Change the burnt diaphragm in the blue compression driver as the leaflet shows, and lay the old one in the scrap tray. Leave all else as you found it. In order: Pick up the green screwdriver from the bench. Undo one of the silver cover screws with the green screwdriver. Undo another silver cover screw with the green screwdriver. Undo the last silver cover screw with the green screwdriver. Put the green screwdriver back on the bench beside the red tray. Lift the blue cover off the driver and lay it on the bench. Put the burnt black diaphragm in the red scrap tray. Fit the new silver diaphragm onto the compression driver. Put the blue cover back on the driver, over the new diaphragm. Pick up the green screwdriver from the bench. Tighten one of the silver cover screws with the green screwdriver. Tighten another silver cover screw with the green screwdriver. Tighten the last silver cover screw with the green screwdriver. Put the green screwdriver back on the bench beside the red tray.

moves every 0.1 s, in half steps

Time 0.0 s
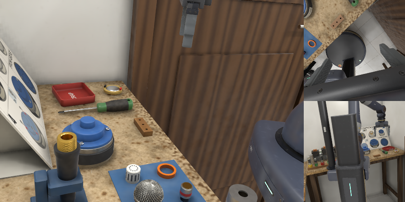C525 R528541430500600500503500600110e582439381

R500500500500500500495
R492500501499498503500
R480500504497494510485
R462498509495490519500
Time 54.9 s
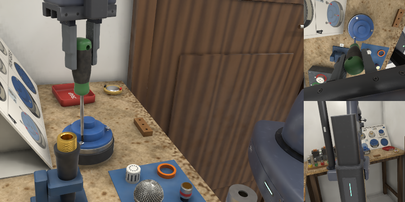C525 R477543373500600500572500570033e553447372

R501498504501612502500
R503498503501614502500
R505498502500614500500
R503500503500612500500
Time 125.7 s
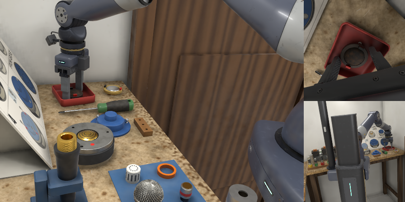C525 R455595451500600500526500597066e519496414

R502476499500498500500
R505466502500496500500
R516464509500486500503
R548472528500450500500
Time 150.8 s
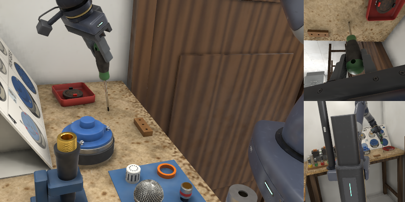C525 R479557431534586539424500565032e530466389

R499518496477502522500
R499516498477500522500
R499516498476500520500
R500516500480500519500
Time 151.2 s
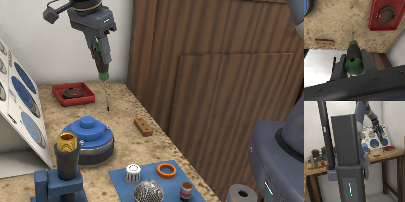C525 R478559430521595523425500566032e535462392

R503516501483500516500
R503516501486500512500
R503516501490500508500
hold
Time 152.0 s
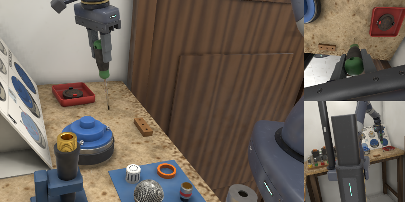C525 R478556430512598513424500565032e540458394

R507400475496478500500
R514404449491454499500
R520424425487430499500
R523454407484414498500
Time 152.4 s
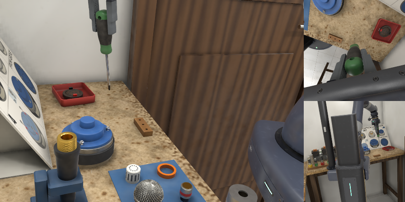C525 R481537419508599510407504536032e550450386

R526478399483404500500
R529492394484400502500
R527498401486406503500
R522510420489424504500
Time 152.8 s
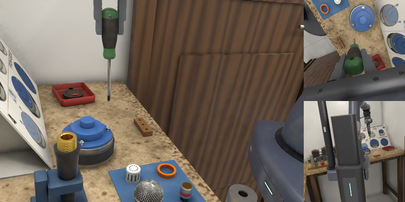C525 R486534397502600503407503465032e561444378

R515520447493448503500
R507522474496472501500
R501516493
hold
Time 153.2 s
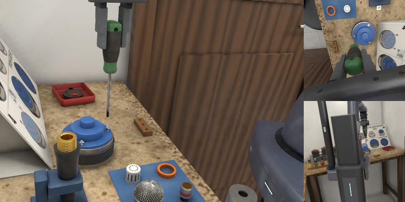C525 R488539389500600500418500442032e563443376

hold
hold
R499510498
R499520496
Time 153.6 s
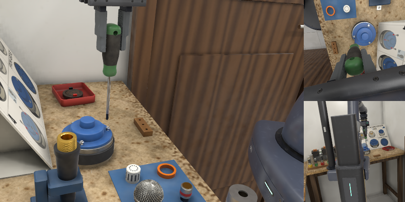C525 R488540389500600500418500443032e562443376

R500522496
R501520497
R500516500
R503512501
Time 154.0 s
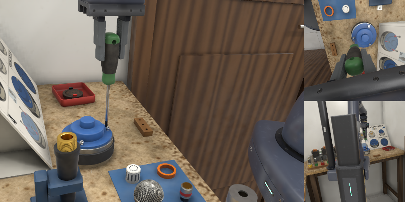C525 R488544388500600500418500443032e560444377

hold
hold
hold
R501498502
R501486502
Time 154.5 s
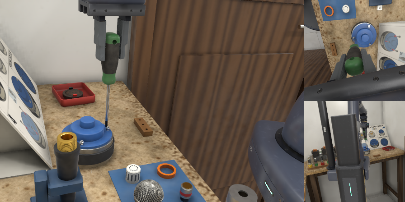C525 R488543389500600500418500443032e561444377

R501474502
R502470499
R502480499
hold
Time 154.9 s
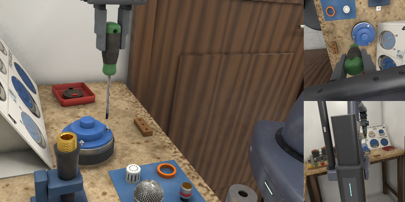C525 R488539388500600500418500443032e563443376

hold
R500510500
R499520498
R499522498
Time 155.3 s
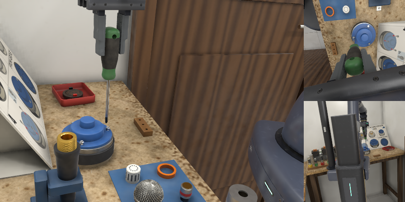C525 R488542388500600500418500443032e561444376

R499518498
R500516500
R503512501
hold
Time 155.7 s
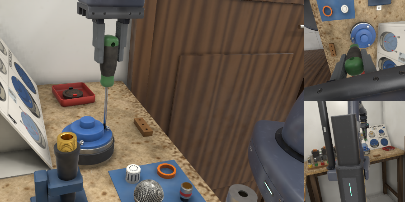C525 R487545388499600500418499443032e560444377

hold
hold
R501502502499548498500
R500502504499596498500
R500502506501610497500
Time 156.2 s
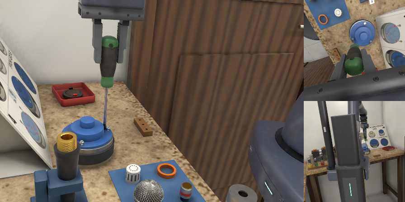C525 R487545388499600499403499475032e560444377

R502500506501612497500
R504500505501614497500
R506498504499614498500
R509498505499612498500
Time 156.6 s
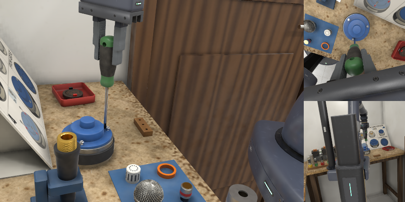C525 R487546389498600500418499557032e560444377

R509500505499612496500
R510500503499610496500
R509500501498614494500
R511500500498614494500
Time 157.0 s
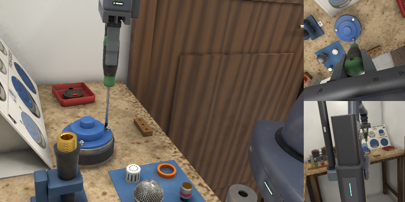C525 R488546390498600501488499599032e560444377

R510500498497614497500
R509500496497612497500
R509500496497614497500
R507500495496610500500
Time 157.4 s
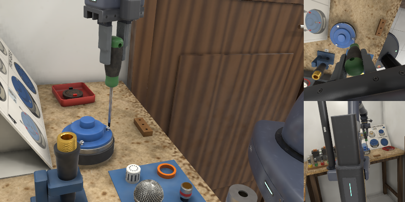C525 R489546390500600501568499573032e561444377

R504500494498610501500
R503500492498614501500
R501500493496612501500
R500498496498610501500
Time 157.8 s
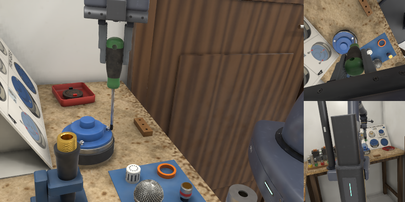C525 R490546389501600501600499498032e561444377

R499498496499612503500
R499500496499610503500
R496498495499602503500
R496492495499564503500
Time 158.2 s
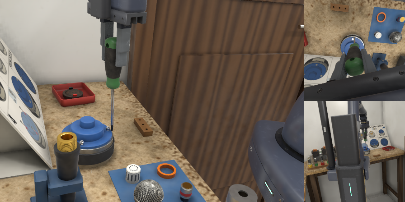C525 R490546388501600500565500424032e561444376

R499486498499514503500
R503488503501456502500
R504494505500410500500
R504498505499392498500
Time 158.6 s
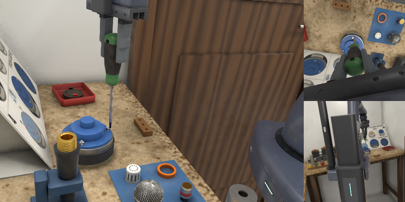C525 R490544388500600500583500444032e562443376

R502498506500390500500
R500498506500390500500
R500498506500390500500
R500500504499386498500
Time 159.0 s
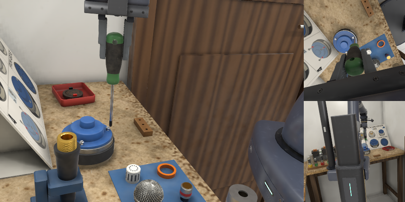C525 R490544389500600500597500525032e562443377

R500500504500388500500
R498498505500390500500
R497498503500388500500
R496500501500388500500
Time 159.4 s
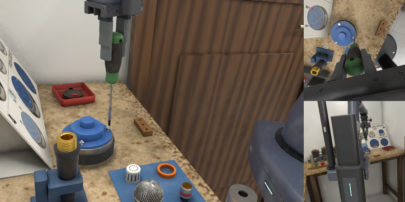C525 R489544390500600500545500589032e561444377

R496498501499388498500
R496498500499388498500
R497500499500386500500
R499500498500390500500
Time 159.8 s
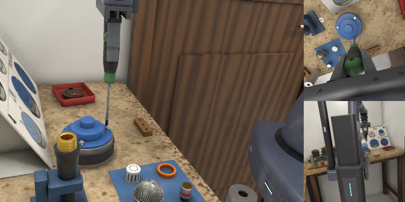C525 R488544390500600500461500592032e560444377

R499498498500388500500
R499498496500388500500
R499498496500390500500
R500498496500386500500
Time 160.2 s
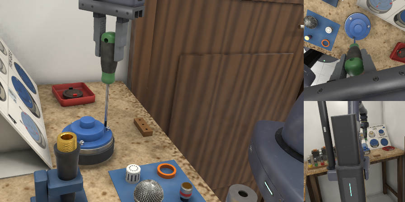C525 R487544389500600500405500532032e560444377

R500500496499386498500
R502498495499386498500
R503500497498396501500
R504506499498436501500
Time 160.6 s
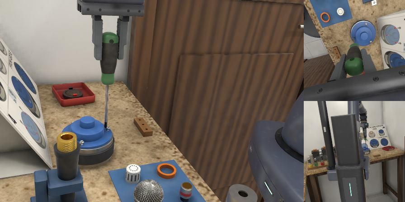C525 R487544388500600500412500452032e560444377

R502512499500476500500
R502510499
hold
hold
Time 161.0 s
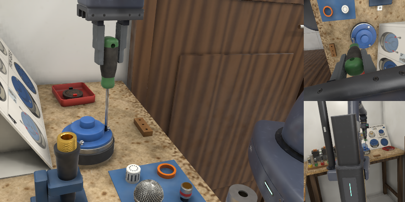C525 R488546388500600500418500443032e559444377

R499500503500548500500
R500502504500594500500
R500502506500610500500
R500502506503612501500
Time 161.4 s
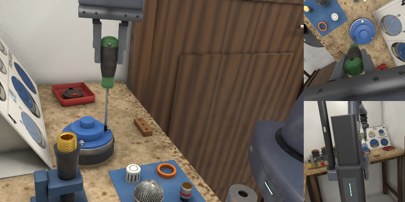C525 R487546388500600499400500496032e559445377

R501502508503612501500
R503502507503612501500
R503502507502612499500
R506502509504614499500
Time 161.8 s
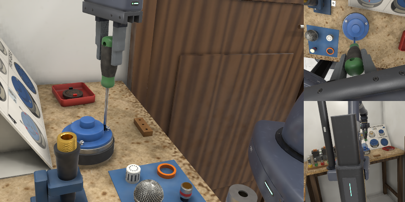C525 R487546389499600499432501573032e559445377

R507502508504610499500
R509502505504614499500
R510502503501614497500
R509502501499610496500
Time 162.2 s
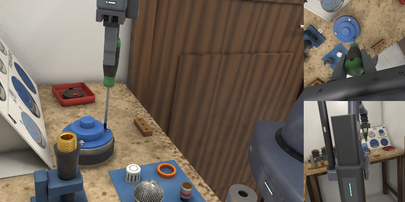C525 R488546390498600500510500600032e561444377

R509502501499612496500
R510502498499614496500
R509502496499612496500
R509502496499614496500
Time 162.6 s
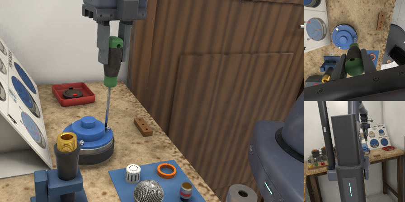C525 R489546390498600500581502558032e561444377

R507502495499612496500
R507502495499614496500
R506502493498612494500
R503502492497612497500
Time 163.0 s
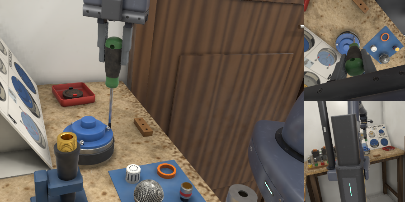C525 R490546389500600501597501477032e561444376

R500502494498614501500
R500500496498604501500
R501494497498564501500
R500488500498516501500
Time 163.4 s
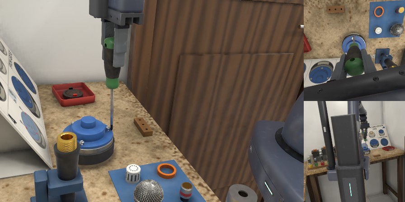C525 R489545388500600500558500419032e561444376

R503488501500454500500
R503494503500410500500
R502498506500392500500
R502500506499386498500
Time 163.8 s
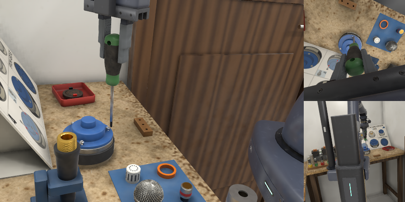C525 R490544388500600500592500462032e562443376

R502500506499386498500
R500498506500390500500
R500498504498388501500
R500498504500388500500
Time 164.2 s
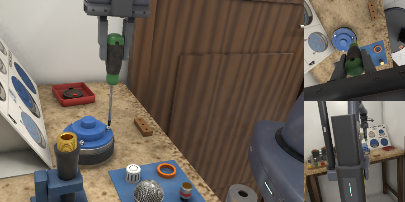C525 R490544389500600500590500545032e562444377

R497500503500388500500
R497500503500388500500
R497498503499388498500
R496498501497386499500
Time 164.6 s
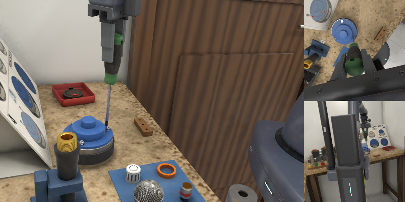C525 R489544390500600500525500597032e561444377

R496498500498388501500
R497500499500388500500
R497500499500388500500
R497500497500388500500
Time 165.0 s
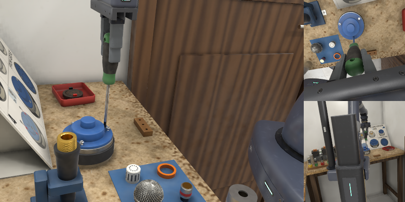C525 R488544390500600500443500582032e560444377

R499498496498388501500
R500498496498388501500
R500498496500386500500
R500498496500388500500
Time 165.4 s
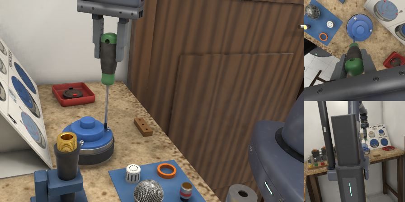C525 R487544389500600500400500510032e560444377

R502498495500390500500
R503500497498396501500
R504506499498436501500
R502512499
